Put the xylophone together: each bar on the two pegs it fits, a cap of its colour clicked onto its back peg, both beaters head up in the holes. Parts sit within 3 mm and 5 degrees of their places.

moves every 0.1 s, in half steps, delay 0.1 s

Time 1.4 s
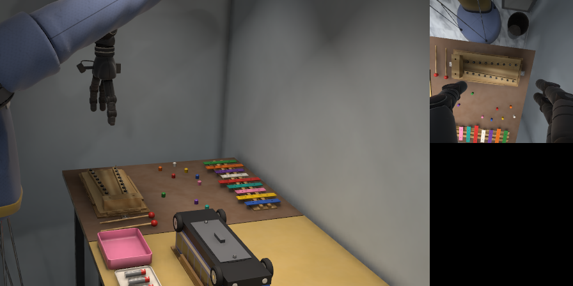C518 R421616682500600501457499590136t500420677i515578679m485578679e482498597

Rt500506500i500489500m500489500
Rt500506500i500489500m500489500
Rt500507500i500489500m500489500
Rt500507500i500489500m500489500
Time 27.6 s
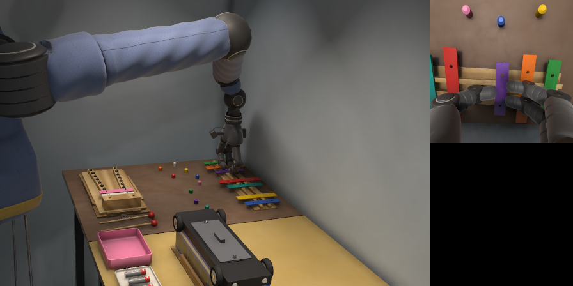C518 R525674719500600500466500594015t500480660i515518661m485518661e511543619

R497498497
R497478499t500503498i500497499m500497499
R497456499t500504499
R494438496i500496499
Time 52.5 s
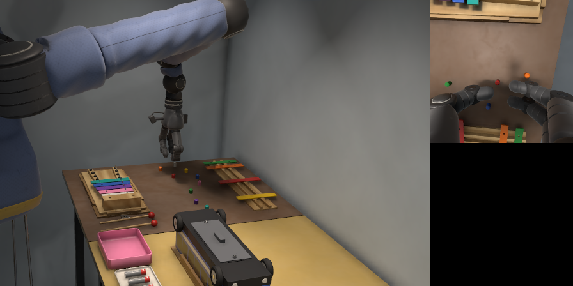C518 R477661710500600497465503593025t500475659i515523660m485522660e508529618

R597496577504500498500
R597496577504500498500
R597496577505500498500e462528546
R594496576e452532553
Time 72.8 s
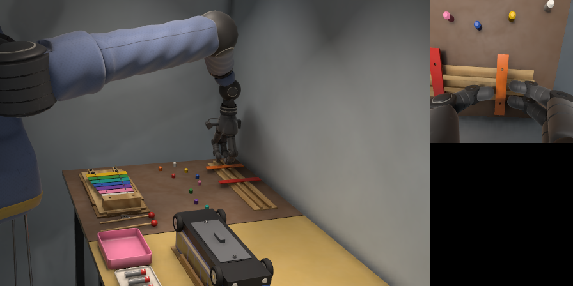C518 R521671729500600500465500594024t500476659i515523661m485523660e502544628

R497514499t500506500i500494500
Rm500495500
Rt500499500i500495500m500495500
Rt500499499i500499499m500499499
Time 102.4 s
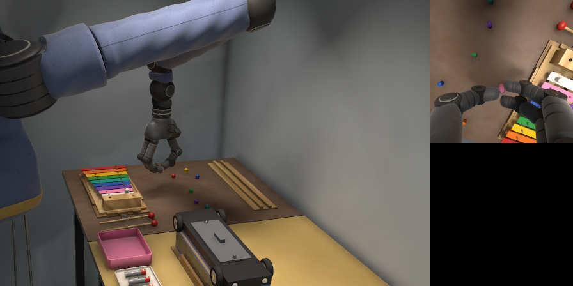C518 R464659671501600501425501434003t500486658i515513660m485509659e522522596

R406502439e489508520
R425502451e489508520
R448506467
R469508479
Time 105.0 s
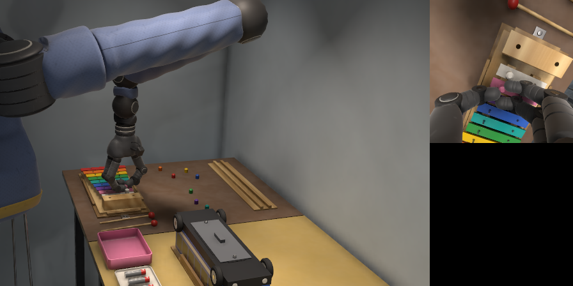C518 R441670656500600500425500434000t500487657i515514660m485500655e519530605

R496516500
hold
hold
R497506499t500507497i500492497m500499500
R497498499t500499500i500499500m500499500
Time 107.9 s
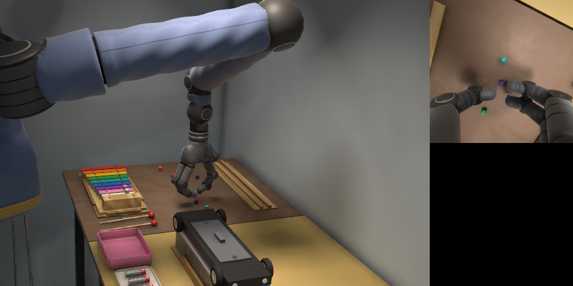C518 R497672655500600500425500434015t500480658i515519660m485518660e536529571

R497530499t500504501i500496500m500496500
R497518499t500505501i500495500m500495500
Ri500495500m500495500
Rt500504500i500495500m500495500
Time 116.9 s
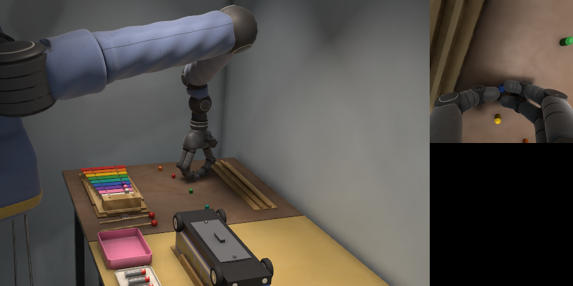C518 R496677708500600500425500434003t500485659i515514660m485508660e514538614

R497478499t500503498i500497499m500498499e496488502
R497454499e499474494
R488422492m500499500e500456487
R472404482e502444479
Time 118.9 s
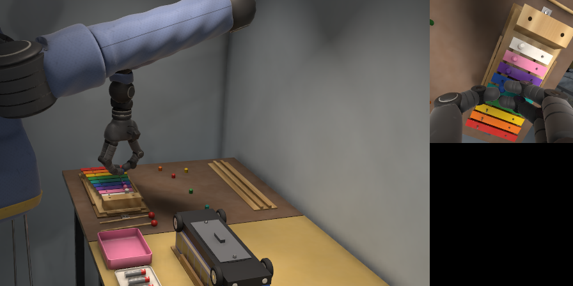C518 R437661670500600500425500434001t500486658i515514660m485506659e512525612

R497510499
R497522499
R497526499
R497522499
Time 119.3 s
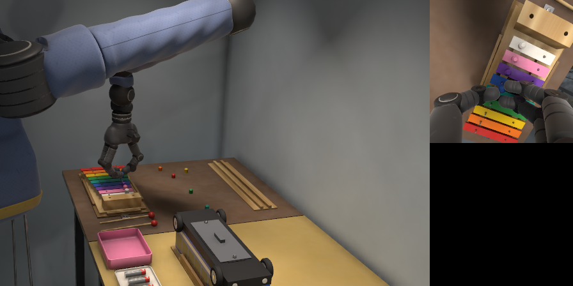C518 R437665669500600500425500434001t500486658i515514660m485506659e512527613

R497518499
R497516499
R498508501
hold
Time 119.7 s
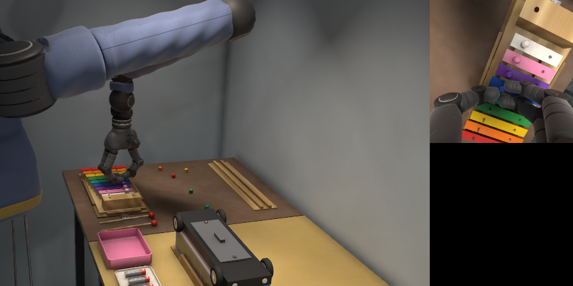C518 R437668669500600500425500434001t500486658i515514660m485506659e512530614

hold
Rt500501500
hold
Rt500503499i500495498m500498500
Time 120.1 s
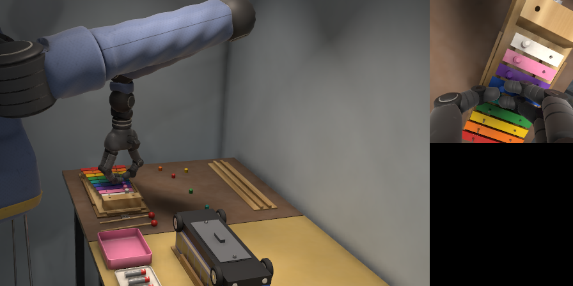C518 R437669669500600500425500434001t500486658i515514660m485506659e512531614

Rt500506497i500493497m500497498
hold
R496500500m500497499
R496504500i500492497
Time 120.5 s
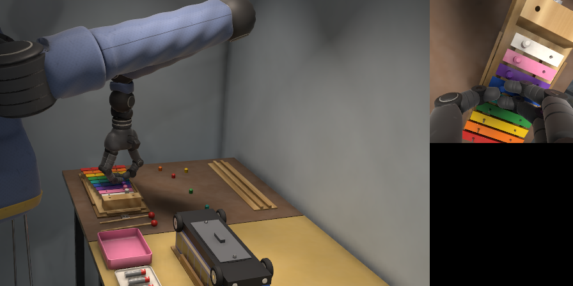C518 R437669669500600500425500434000t500486658i515514660m485503657e512531614

R496510500t500506497i500492496m500498500
R497514499t500508496i500490496m500498499
R497518499t500509495i500489495m500497498
Rt500511495i500488495m500496498
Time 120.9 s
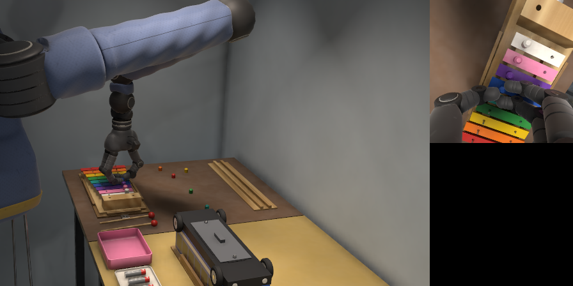C518 R437670669500600500425500434000t500487657i515513659m485502657e512531614

R496510500t500510495i500489496m500496497
Rt500511495i500488496m500495497
hold
R496508500t500509496i500491497m500497498
R496502500t500503498i500497499m500499499e500500500
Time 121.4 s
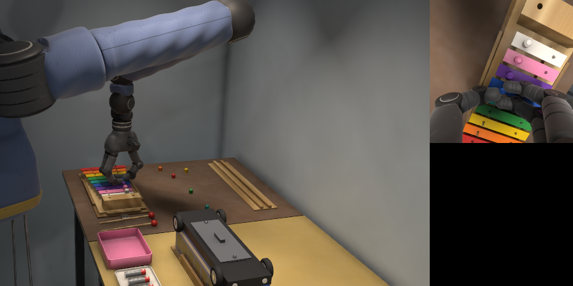C518 R437670669500600500425500434000t500488656i515512658m485500656e512532614

R496498500t500499500i500501500m500501500e498496501
R496496500t500498500i500501500m500502500
R496494500t500497500i500502500m500504500
R497482499t500496500i500503500m500505500
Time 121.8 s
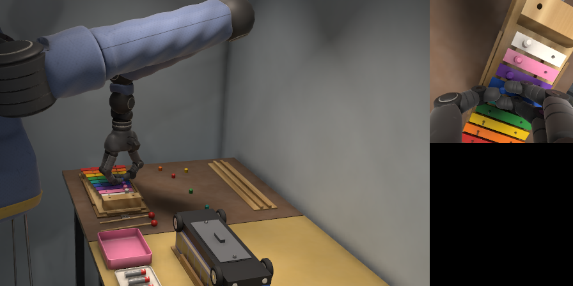C518 R437670669500600500425500434000t500486656i515514659m485501656e512531614

R497470497t500494501i500506500m500513502
R491468484t500494502i500505501m500513503
R484476474t500498502i500502501m500511503
R484492474i500499501m500506502
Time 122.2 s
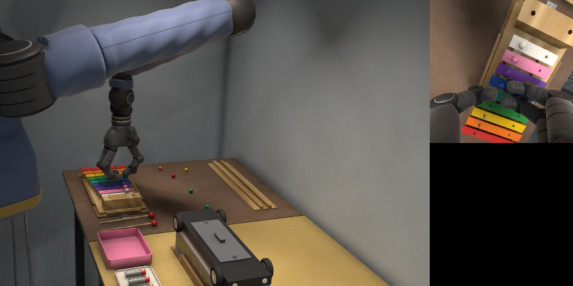C518 R436665668500600500425500434012t500480657i515519659m485512658e512528613

R488506483
R494516492
R497520499
R497522499
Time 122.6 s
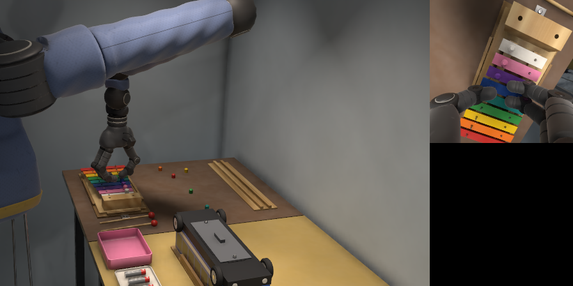C518 R434666665500600500425500434014t500481658i515519660m485517659e512528613

R497524497
R496522495t500497504
R496520495t500497506
Rt500496508
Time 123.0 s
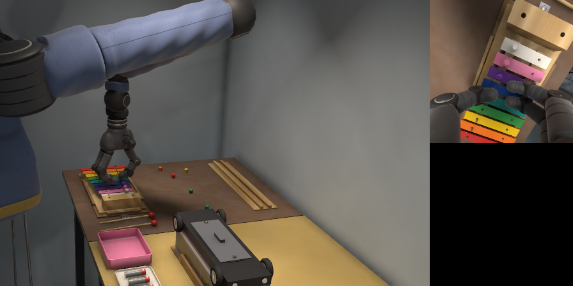C518 R434667665501600501425501434012t500483653i515518660m485517659e512530613

hold
R495516494t500495509
R495500494t500494510e501498497
R501480493t500493510
R529464487t500493509
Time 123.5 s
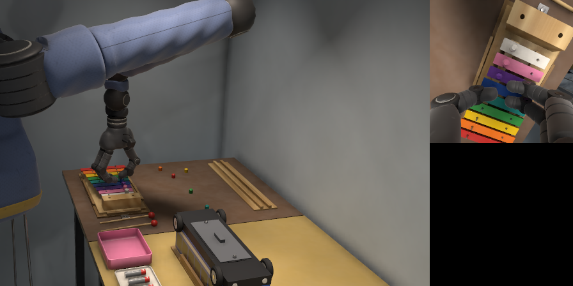C518 R434666665501600501425501434014t500482659i515518660m485517660e512528613

R564454482
R595468472t500502497
R614494466t500504494e561494402
R625508465t500504494e556502402
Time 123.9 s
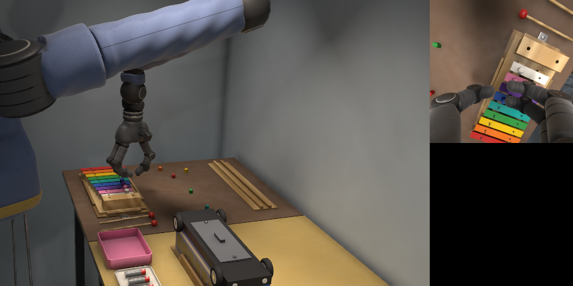C518 R450660660500600501425500434018t500477663i515518660m485517660e520523600

R624510468t500502497e554506401
R623510466e549510401
R622508464e542510404
R620508465e538508406
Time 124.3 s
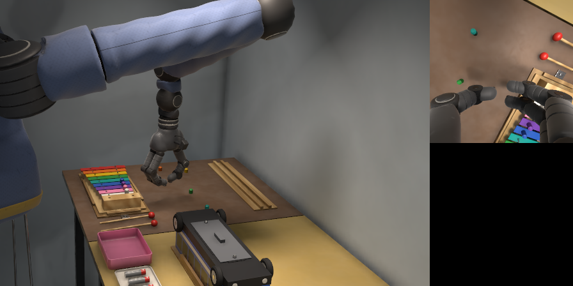C518 R477662652499600500425500434015t500480659i515518660m485517660e531524579

R618508468e532512415
R602512473e524514432
R580520477e516514453
R547524487
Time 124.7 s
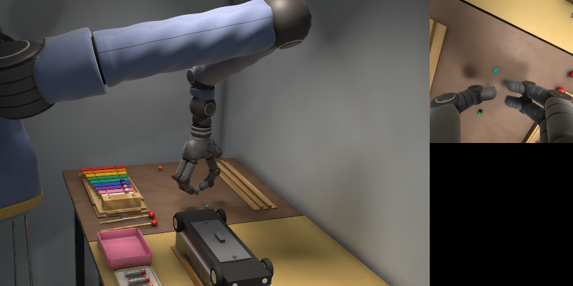C518 R500665646499600500425500434015t500480659i515518660m485517660e538526561

R519524494
R502516499
hold
hold
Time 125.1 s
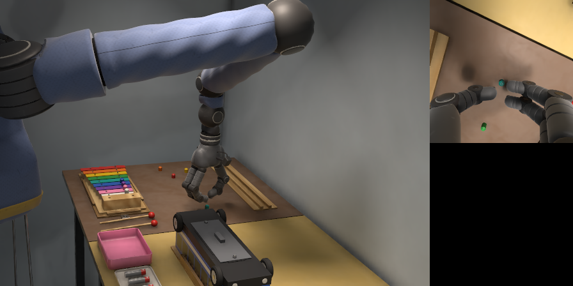C518 R505670645500600500425500434015t500480659i515518660m485517660e539528558

hold
hold
hold
R499514503e509534496
R499530503e515560493
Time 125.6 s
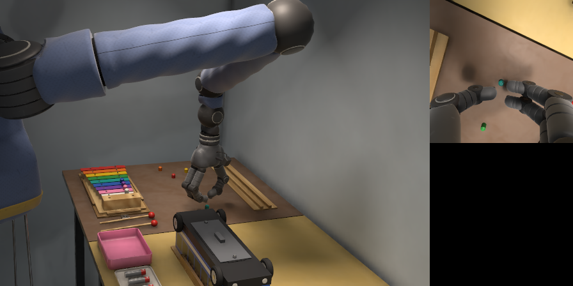C518 R505670644500600500425500434015t500480659i515518660m485517660e539528559

R500536500
R498530501t500504500i500496500m500497500
R496516502t500505500m500496500
Ri500495500
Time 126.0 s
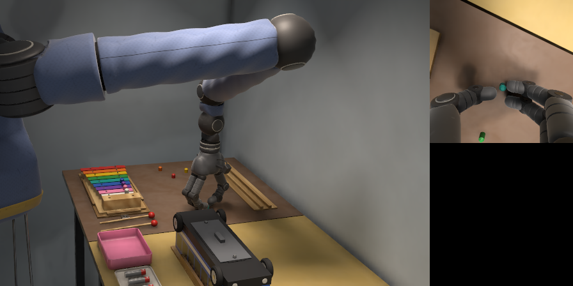C518 R505677645500600500425500434014t500481659i515518660m485517660e541537559

Rt500504500i500495500m500496500
Rt500499500i500500501m500496500
Ri500501500m500496501
R497498499m500496501
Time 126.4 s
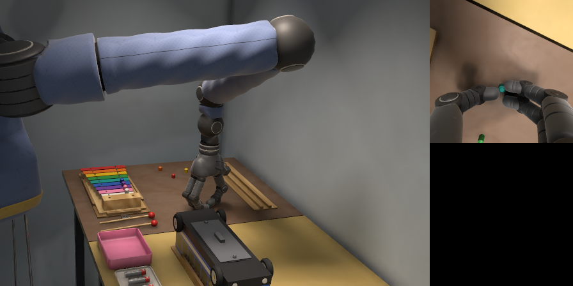C518 R505677645500600500425500434005t500485659i515514661m485512660e541538559

Rm500495500
Rt500502499i500497499m500500499
Rt500504498i500496498m500500498
R498494501i500496499
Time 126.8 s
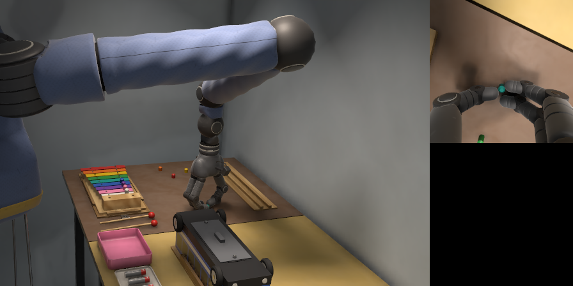C518 R505677645500600500425500434005t500484659i515515660m485508660e541538559

R498480501
R496458500
R490428502
R476408509e491450495
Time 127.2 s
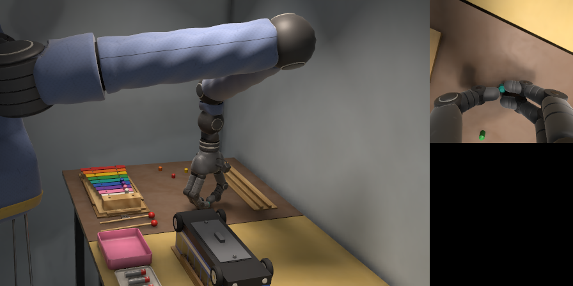C518 R505674645500600500425500434003t500486658i515514660m485509659e541536558

R441424525e483456530
R408458540e476476568
R388486549e473494589
R384496550e469502596
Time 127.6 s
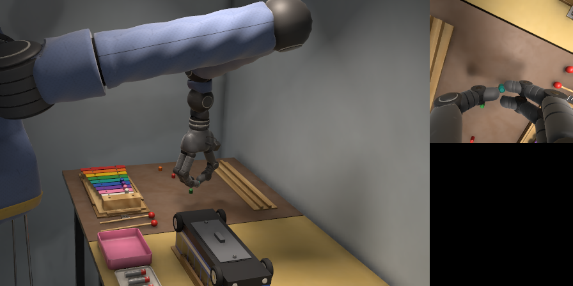C518 R494659650500600501425501434003t500486658i515513660m485509658e538527563

R384500549e465506597
R384500549e461508597
R385498550e454506598
R384500549
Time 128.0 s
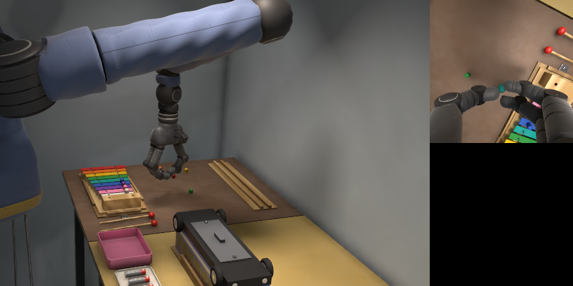C518 R470659661501600500425500434003t500486658i515513660m485509658e529527585

R386500548
R391502545
R406500540e450508573
R425500532
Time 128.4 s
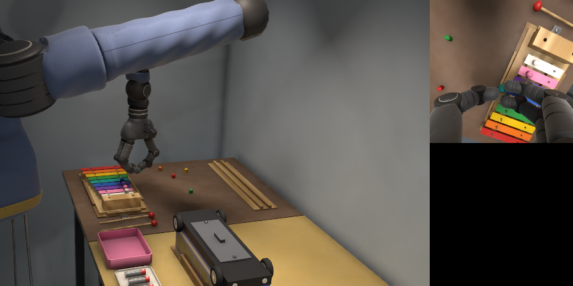C518 R447660671500600500425500434003t500486658i515513660m485509658e518529606

R448502521
R467508510
R485506505
Rt500502500i500496498
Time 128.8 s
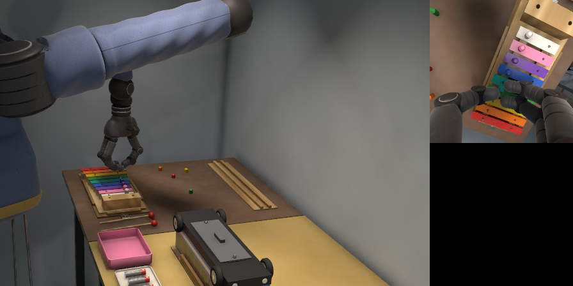C518 R435661676500600500425500434003t500486658i515513660m485509658e510530615

hold
hold
R497510499
R497522497
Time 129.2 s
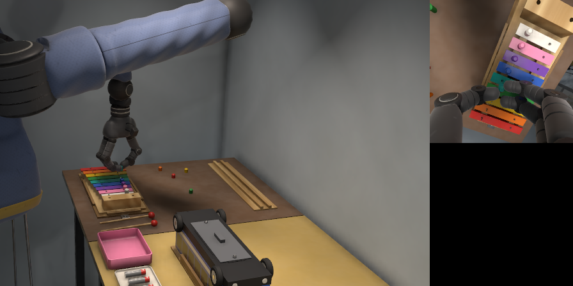C518 R434661676500600500425500434003t500486658i515513660m485509658e510530616

R497526497
R497524499
R497520499
R497516499
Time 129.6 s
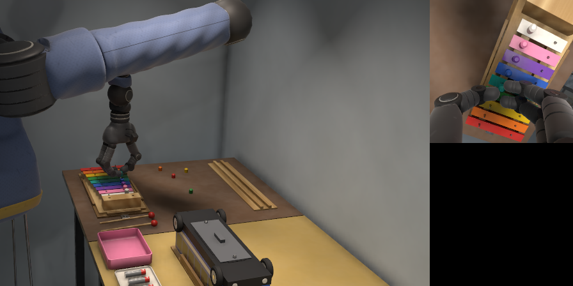C518 R434666676500600500425500434003t500486659i515513660m485509658e510534617

hold
hold
hold
R498500501
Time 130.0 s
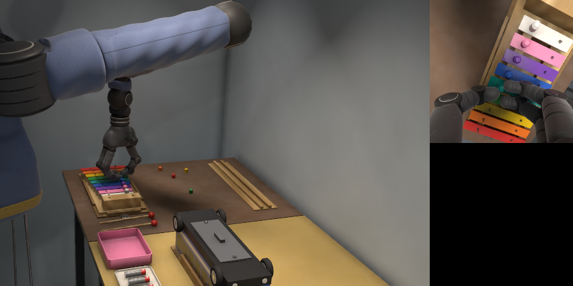C518 R434669676500600500425500434003t500486659i515513660m485509658e510536617

Rt500504498i500495498m500498500
Rt500508496i500492496m500495498
Rt500513492i500488493m500491495
Rt500513492i500486493
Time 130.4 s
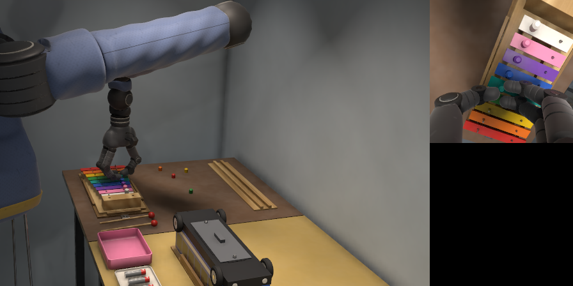C518 R434669676500600500425500434001t500486658i515513660m485507658e510536617

R497500499t500514492i500485492m500494497
R497504499i500484492m500496499
R497510499
R497516499
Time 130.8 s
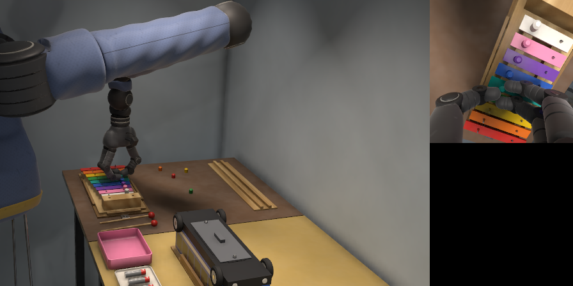C518 R434669676500600500425500434000t500487658i515514660m485501655e510536617

R497520499
Rt500514491i500484493
hold
R497516497
hold
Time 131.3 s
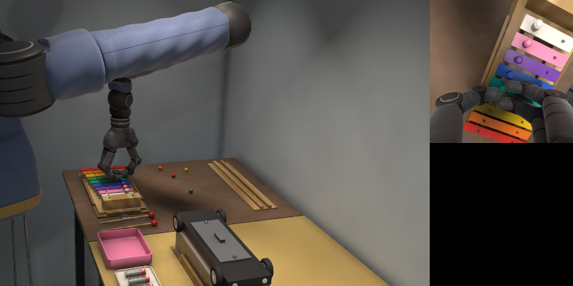C518 R435670676500600500425500434000t500488657i515515660m485501655e510537618

R497514497t500510494i500488495m500498499e499508503
R497506497t500504498i500495499m500499500
R497498497t500499500i500501500m500501500
R497496497t500498500i500502500m500502500
R497494497t500496500i500504500m500504500
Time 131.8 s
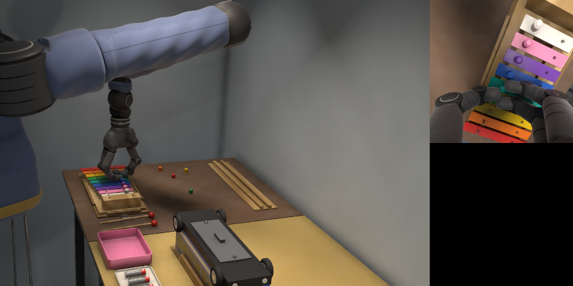C518 R434669676500600500425500434000t500487658i515515660m485501655e510536618

R497478499t500496500i500505500m500505500
R504460498t500494501m500512503
R532452498t500496501i500501500m500512504
R568458500t500498501i500499500m500511504
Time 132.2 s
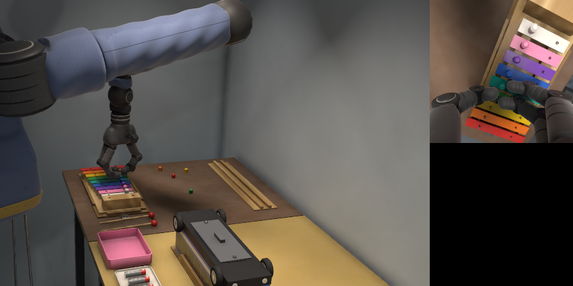C518 R435665676500600500425500434008t500482658i515519660m485506655e511533616

R598478499e545482435
R616498500e548494432
R624510498m500502501e546504433
R622512497e544510434
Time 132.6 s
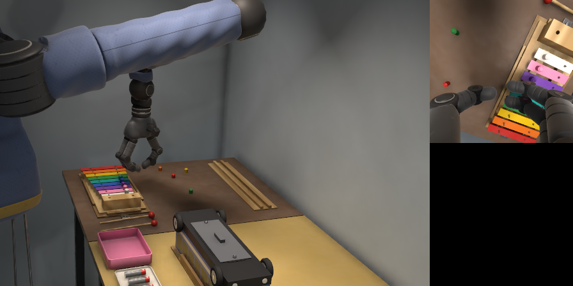C518 R454661676500600500425500434015t500480659i515519660m485517659e519529604

R619510496e538508439
R616510498e532508446
R598514499e524510461
R574520499e517518475
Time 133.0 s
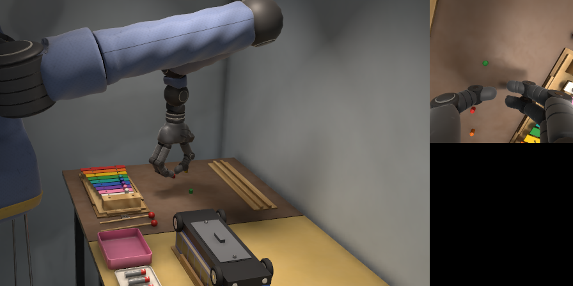C518 R480664675499600500425500434015t500480659i515518660m485518660e527530591

R541526499e510520489
R517526499
R503514501
hold
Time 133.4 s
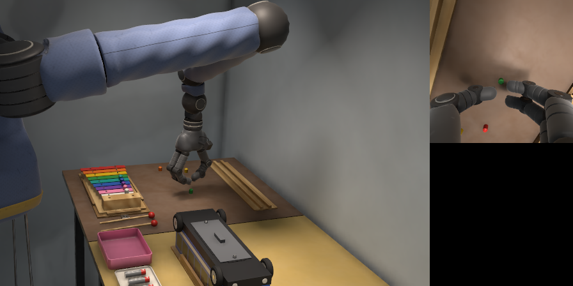C518 R491669675500600500425500434015t500480659i515518660m485518660e530533587

hold
hold
R497514499
R498530501
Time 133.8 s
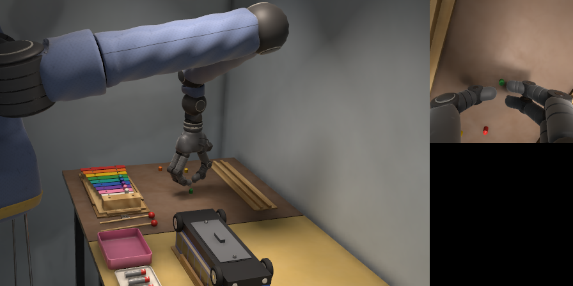C518 R492670675500600500425500434015t500480659i515518660m485518660e530533587

R498536501
R497530499t500505500i500496500m500496500
R497518497i500495500m500495500
R497504499t500505500
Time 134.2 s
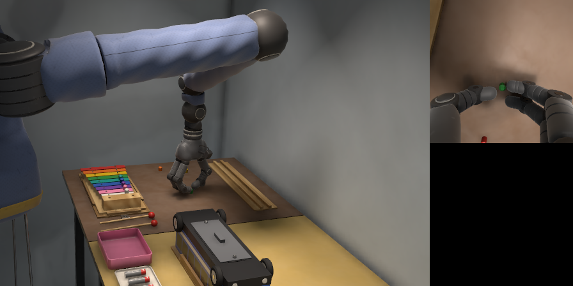C518 R492677675500600500425500434014t500481659i515518660m485518660e530538589

Rt500504500i500495500m500495500
Rt500499500i500501500m500495500
Ri500501500
Rm500495500
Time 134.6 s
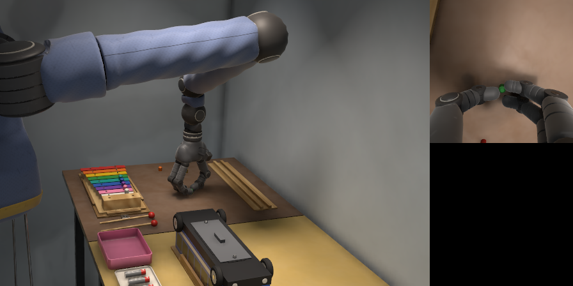C518 R492677675500600500425500434005t500485659i515514661m485511660e530539589

Rt500502499i500497499m500500499
Rt500504498i500496498m500500499
hold
R497494499i500497499
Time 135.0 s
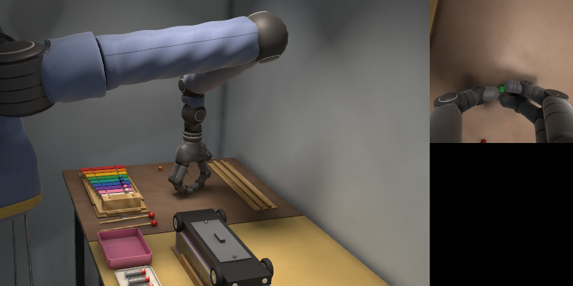C518 R492677675500600500425500434004t500485658i515514660m485509659e530539589

R497476499
R496452500e499470492
R481420502e493452494
R459404506i500496499e487446501
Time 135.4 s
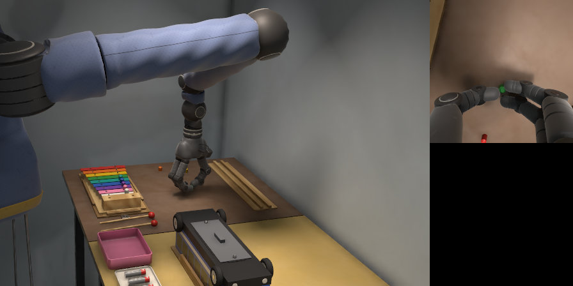C518 R492673675500600500425500434003t500486658i515514660m485509659e530536588

R419428510e476460529
R382468516
R364494520
R362500521
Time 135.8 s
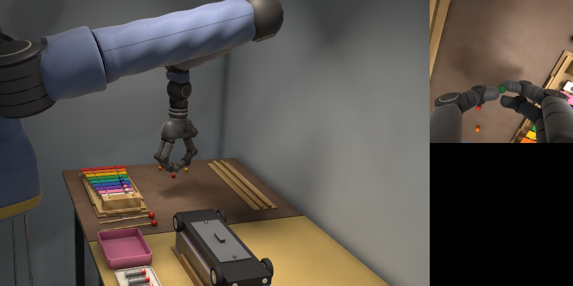C518 R476659677500600501425501434003t500486658i515514660m485509659e525527593

R363500518e449510580
R366500515e447506577
R381500515e448510570
R402502512e456514557
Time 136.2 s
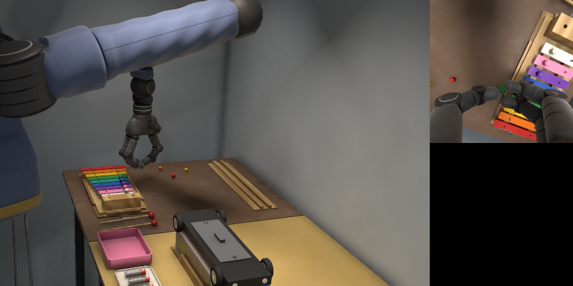C518 R448659681500600500425501434003t500486658i515513661m485509659e514528610

R432506509
R459508506
R481506502
hold
